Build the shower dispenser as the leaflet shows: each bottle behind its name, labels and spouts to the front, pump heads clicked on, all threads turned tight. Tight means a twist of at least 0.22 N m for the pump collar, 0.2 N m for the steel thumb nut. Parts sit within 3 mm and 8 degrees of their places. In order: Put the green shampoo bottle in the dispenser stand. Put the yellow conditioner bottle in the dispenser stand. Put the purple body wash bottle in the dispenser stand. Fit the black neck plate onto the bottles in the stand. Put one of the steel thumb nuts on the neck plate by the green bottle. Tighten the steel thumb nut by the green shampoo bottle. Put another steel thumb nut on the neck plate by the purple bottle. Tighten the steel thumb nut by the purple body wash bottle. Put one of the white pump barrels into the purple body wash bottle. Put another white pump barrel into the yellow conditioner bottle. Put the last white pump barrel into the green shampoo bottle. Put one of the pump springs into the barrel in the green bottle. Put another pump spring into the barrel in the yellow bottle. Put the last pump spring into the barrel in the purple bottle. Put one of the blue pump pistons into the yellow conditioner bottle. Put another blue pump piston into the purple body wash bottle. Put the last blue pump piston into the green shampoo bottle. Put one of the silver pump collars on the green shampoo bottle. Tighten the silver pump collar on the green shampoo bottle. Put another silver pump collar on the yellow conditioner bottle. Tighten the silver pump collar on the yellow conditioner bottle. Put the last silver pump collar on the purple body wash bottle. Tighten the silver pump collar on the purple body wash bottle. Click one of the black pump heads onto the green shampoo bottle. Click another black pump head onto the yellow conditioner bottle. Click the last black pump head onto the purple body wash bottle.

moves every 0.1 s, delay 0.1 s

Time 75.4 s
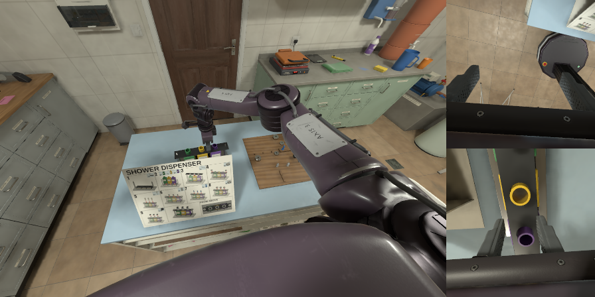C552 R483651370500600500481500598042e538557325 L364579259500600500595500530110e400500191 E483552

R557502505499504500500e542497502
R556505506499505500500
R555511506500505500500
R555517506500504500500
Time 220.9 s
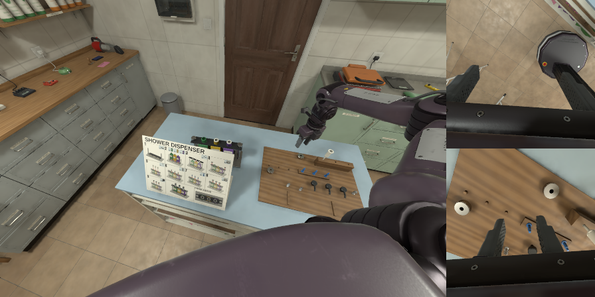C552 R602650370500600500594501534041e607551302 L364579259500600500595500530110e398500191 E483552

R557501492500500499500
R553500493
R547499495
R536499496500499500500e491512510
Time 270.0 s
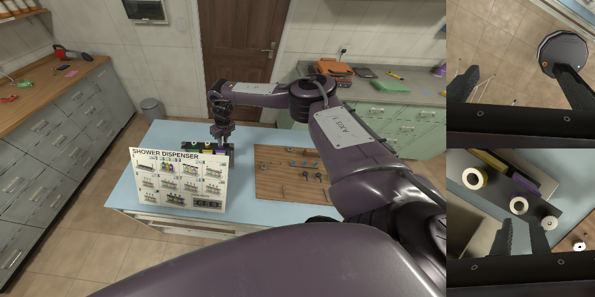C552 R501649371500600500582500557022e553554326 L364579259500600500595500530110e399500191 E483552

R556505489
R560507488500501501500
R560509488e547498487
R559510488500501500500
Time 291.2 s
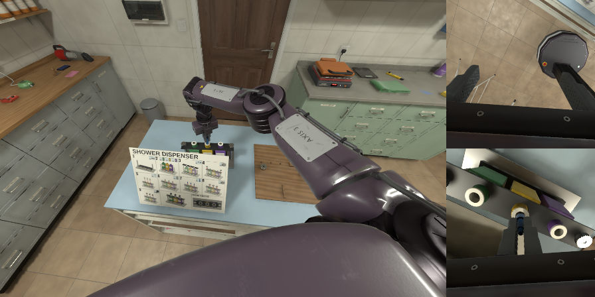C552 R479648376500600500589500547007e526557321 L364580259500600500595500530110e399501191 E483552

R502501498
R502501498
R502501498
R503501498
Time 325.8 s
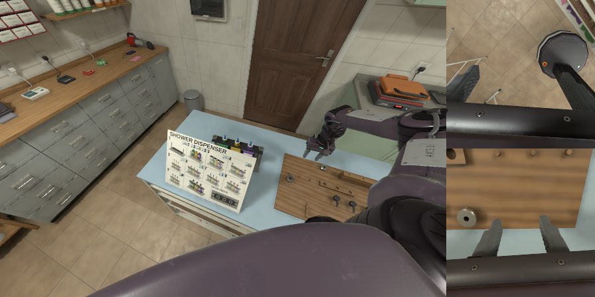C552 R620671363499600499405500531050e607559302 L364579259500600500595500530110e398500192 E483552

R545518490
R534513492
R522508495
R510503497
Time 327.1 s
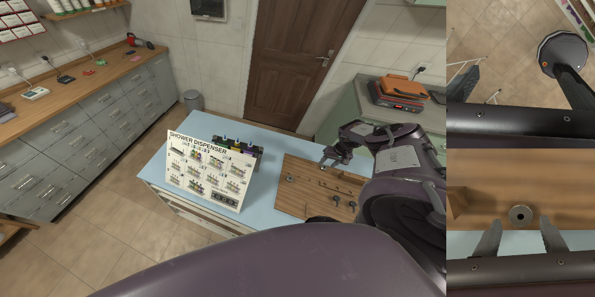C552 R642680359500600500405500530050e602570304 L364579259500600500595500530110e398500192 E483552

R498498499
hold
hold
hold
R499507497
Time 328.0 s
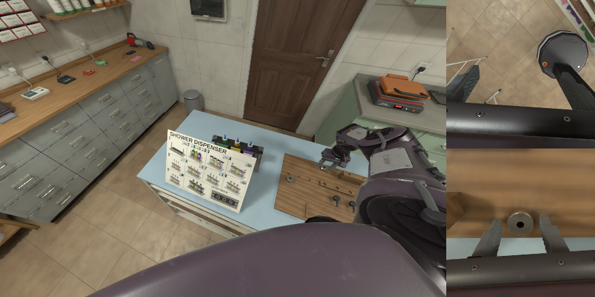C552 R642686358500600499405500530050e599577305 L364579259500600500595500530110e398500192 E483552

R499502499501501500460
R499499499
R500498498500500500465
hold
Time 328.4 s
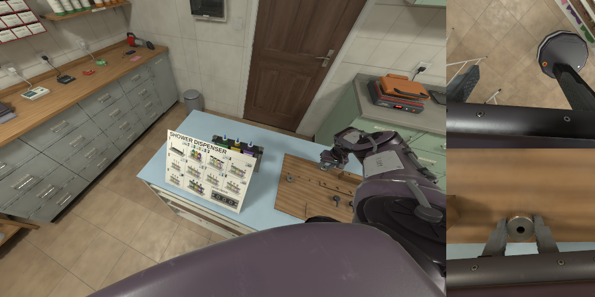C552 R642688358500600500405500531034e599578304 L364579259500600500595500530110e398500191 E483552

hold
hold
hold
hold
R499496498
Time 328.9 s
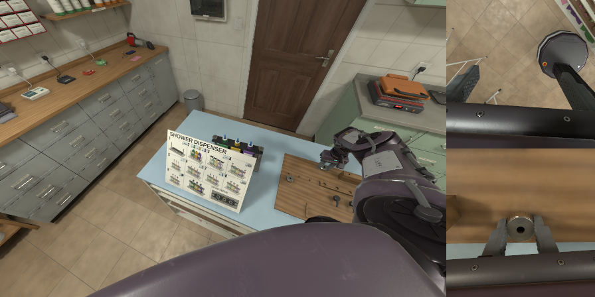C552 R642688358500600500405500531033e599578305 L364579259500600500595500530110e398500192 E483552

R499493499
R499490499
R500488498
R500484498
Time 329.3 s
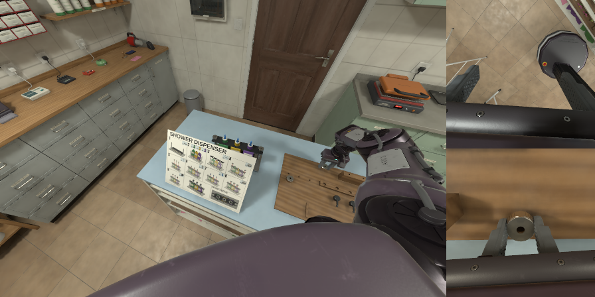C552 R642685358500600500405500531033e600575304 L364579259500600500595500530110e398500192 E483552

R499481498
R499477499
R499475499e508486496
R499479498e506490495
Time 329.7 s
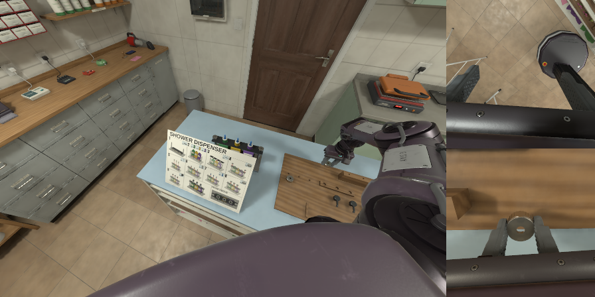C552 R642675358500600500405500531033e606566302 L364579259500600500595500530110e398500192 E483552

R499485498e503493497
R499492499
hold
hold
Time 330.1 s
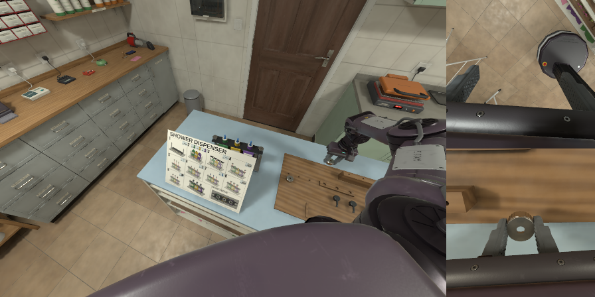C552 R642672358500600500405500531033e607564301 L364579259500600500595500530110e398500192 E483552

B500501499
B503506492
B509515477
B515525461
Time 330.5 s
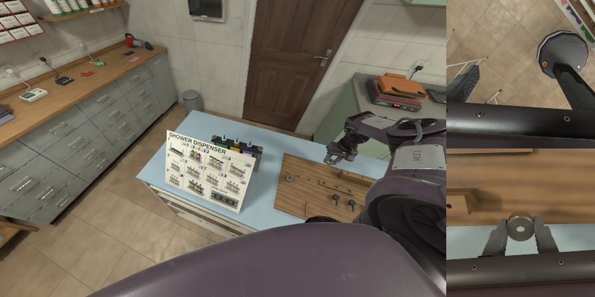C552 R641672358500600500405500531033e606564302 L363578259500600500595500530110e397500191 E483552

R496497500 B520534448
B524541440
B527544434
B528544433
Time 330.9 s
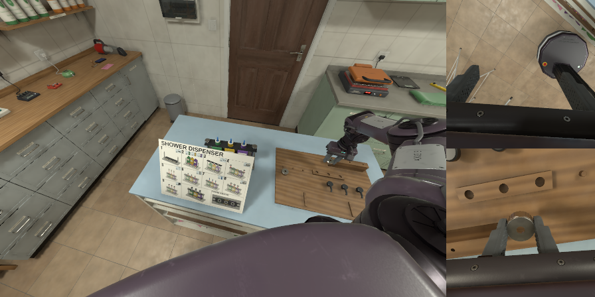C552 R641671359500600500405500531033e607564302 L363579260500600500595500530110e397500193 E483552

B526542436
B522537443
B518529453
B513521467
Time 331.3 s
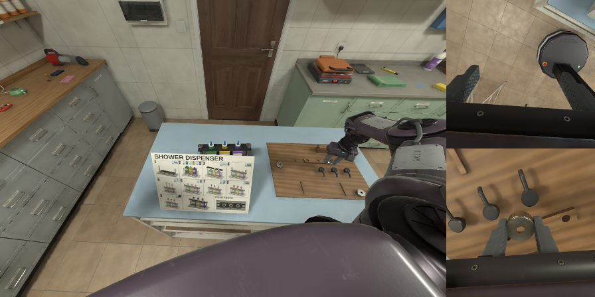C552 R642671358500600500405500531033e609564302 L364579259500600500595500530110e401500189 E483552

B506511483
hold
hold
hold
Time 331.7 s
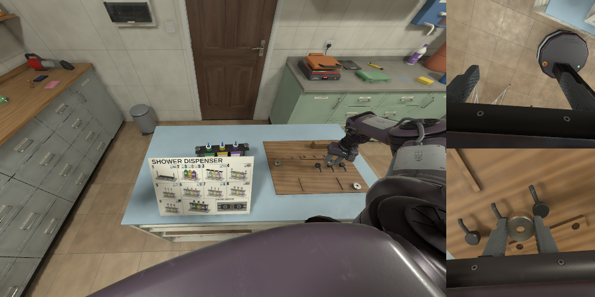C552 R642671358500600500405500531033e608564300 L364579259500600500595500530110e399500191 E483552

hold
hold
hold
hold
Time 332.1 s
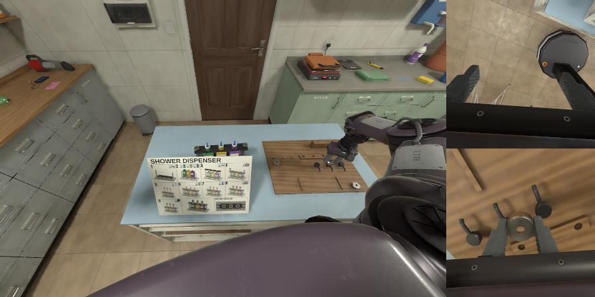C552 R641672358500600499405500531033e607564301 L364579259500600500595500530110e397500192 E483552

hold
hold
R498498498500499500500
R486496500500494500500
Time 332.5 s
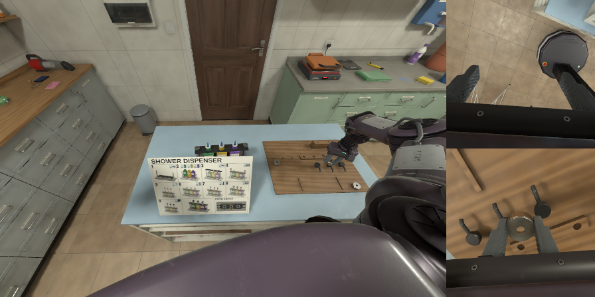C552 R642671358500600500405500531033e607564301 L364579259500600500595500530110e398500192 E483552

R472492502500488500500
R458488503500481500500
R448485502500477500500
R443484502500475500500
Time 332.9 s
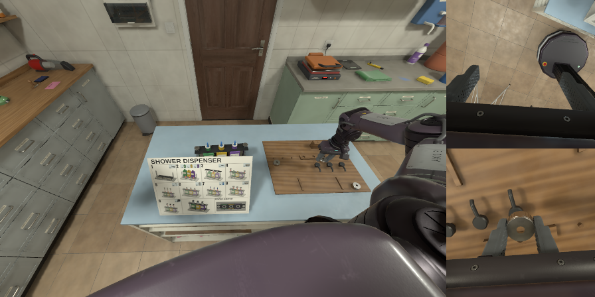C552 R624667360500600500400500504033e611558297 L364579259500600500595500530110e398500192 E483552

R443484503500474501500
R443484504500474501500
R443485504500474500500
R443485503500475500500
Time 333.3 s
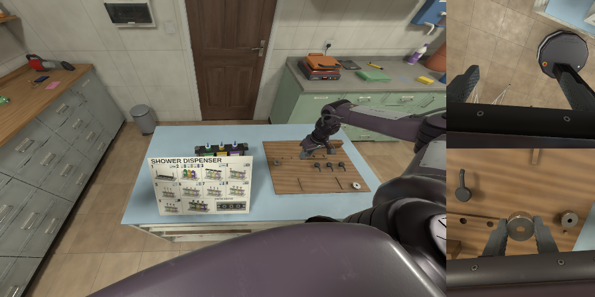C552 R602661362500600500405500469033e612555297 L364579259500600500595500530110e398500192 E483552

R443484503500475500500e486491517 Le499500502
R443484504500474500500
R443484504500474501500
R443485503500474501500
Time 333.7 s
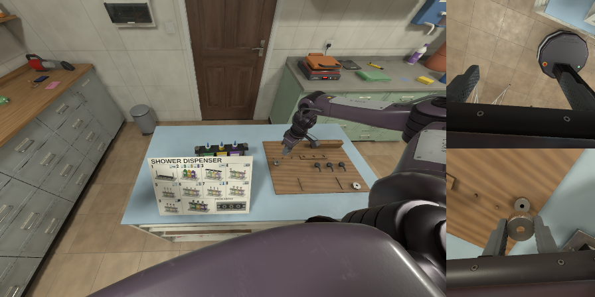C552 R574654364500600500428500431033e605551305 L364579259500600500595500530110e398500192 E483552

R444485503500474500500
R444485503500474500500
R443484504500475500500
R443484504500475500500e463490523
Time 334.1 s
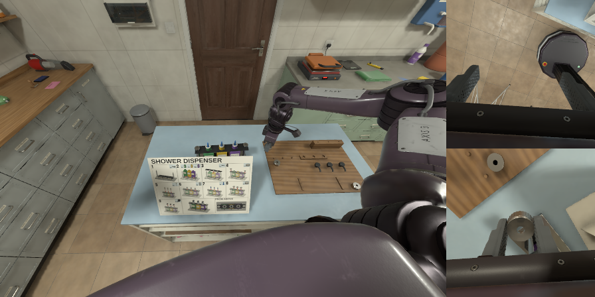C552 R549647366500600500461500408033e593548314 L364579259500600500595500530110e398500191 E483552

R444485503500474500500e460487521
R444487503500474501500
R443488504500474501500
R443493504500474500500
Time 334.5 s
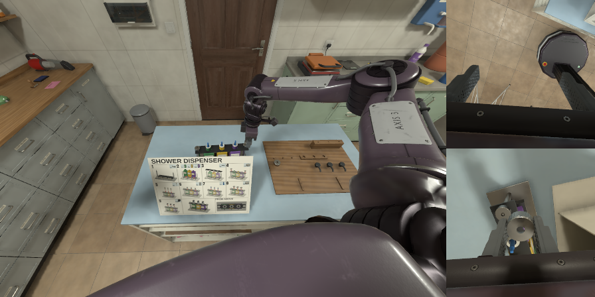C552 R527642367500600500495500400033e580544320 L364579259500600500595500530110e398500191 E483552

R443497504500474500500
R443499504500473500500
R444499504501474501500
R447500503501476501500
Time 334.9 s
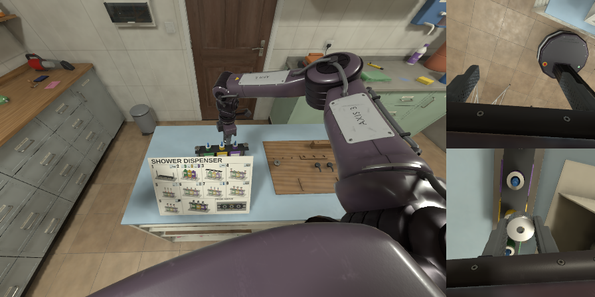C552 R497641370500600500540500408033e552543326 L364579259500600500595500530110e399500191 E483552

R453501502501478500500
R466504502501483500500
R479505501500490501500
R492503500500495501500
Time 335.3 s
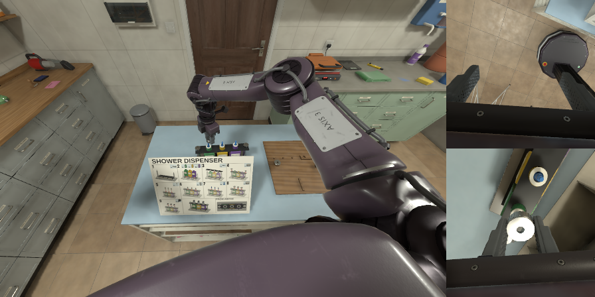C552 R481643371500600500562500422033e535546324 L364579259500600500595500530110e399500191 E483552

hold
R503499499
hold
hold
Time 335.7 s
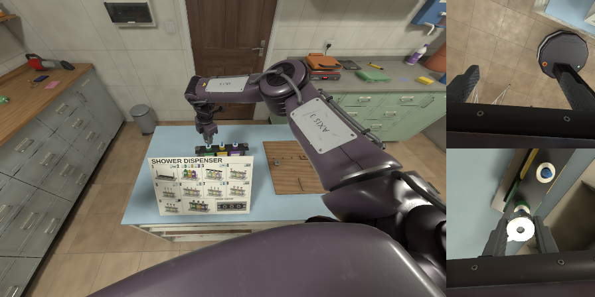C552 R480643371500600500563500423033e534546324 L364579259500600500595500530110e399500191 E483552

hold
R502500498
R504501499
R504500499
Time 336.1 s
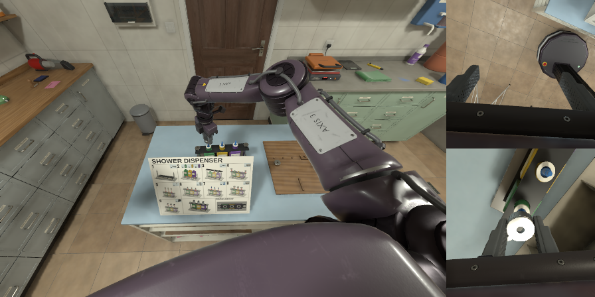C552 R481643371500600500563500423033e534546324 L364579259500600500595500530110e399500191 E483552

hold
hold
hold
R500500498
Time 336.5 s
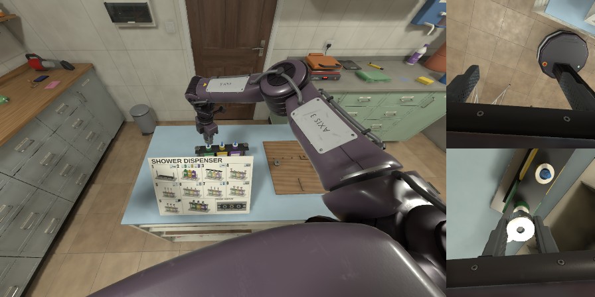C552 R481643371500600500563500423033e534546324 L364579259500600500595500530110e399500191 E483552

R499501496
R500502496
R501503498
R502504499
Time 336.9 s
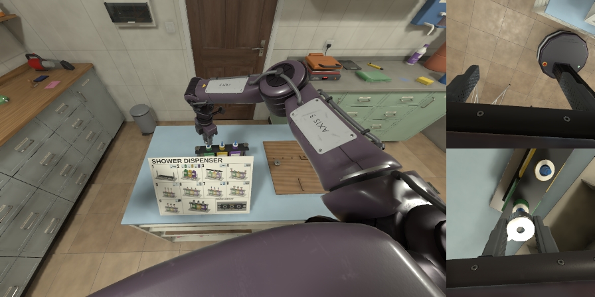C552 R480644370500600500563500423033e534546324 L364579259500600500595500530110e399500191 E483552

R502505499
R501505499
R501505499
R502505498
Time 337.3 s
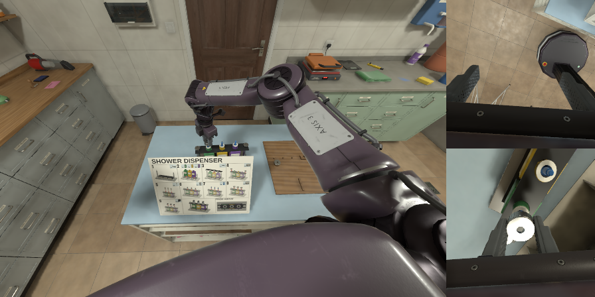C552 R480646370500600500563500423033e533548324 L364579259500600500595500530110e399500191 E483552

R502505498
R502504499
R502504499
R502505499
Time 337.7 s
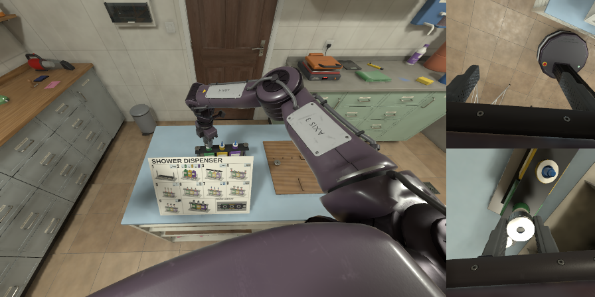C552 R480649370500600500563500423033e533549324 L364579259500600500595500530110e399500191 E483552

R501505499
R501504499
R502504498
R502504498
